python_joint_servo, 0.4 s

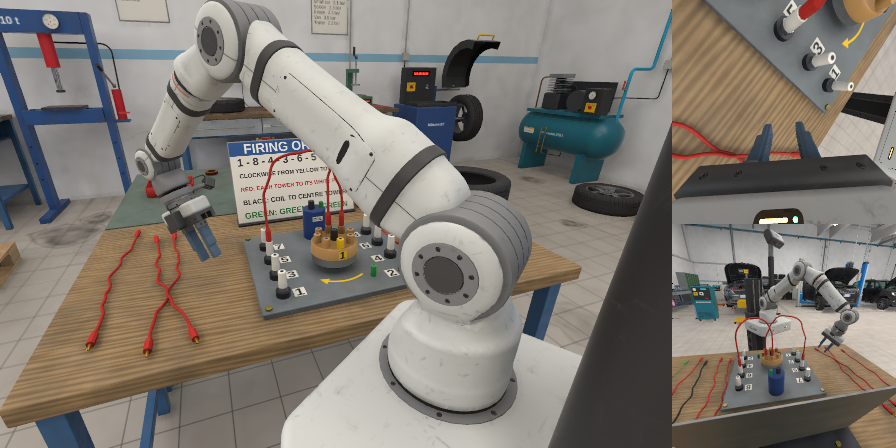R joints 0 53 77 -6 76 81, 610 -21 101, -44 -10 -89, -87 -18 45, 32. Torso joints 527. Base. Camera -31 344 475, 56 -72 -40, -79 -61 0
arm.servo_j([-0.003, 0.918, 1.352, -0.107, 1.331, 1.419])
arm.gripper.move(0.032)
torso.move(0.527)
base.move(0.000, 0.000, 0.000)

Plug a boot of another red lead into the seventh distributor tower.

arm.servo_j([-0.005, 0.946, 1.348, 0.015, 1.374, 1.121])
base.move(0.000, 0.000, -0.001)
